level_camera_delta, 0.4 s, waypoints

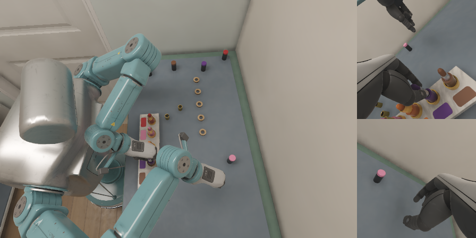R 80 663 99, 0 100 0, 96 0 -28, 22, tips 15 21 124, 16 73 125, 6 43 74. L -128 705 181, 3 100 -1, -100 3 -5, 1, tips 15 -35 124, 16 -58 126, 6 -45 63. Base. Camera 799, -3 90 44, 100 3 0

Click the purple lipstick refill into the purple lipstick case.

R500500500500500500501t500500500i500500500m500500500 L500507500500500500499t502483494i503517494m500500500 B500500500
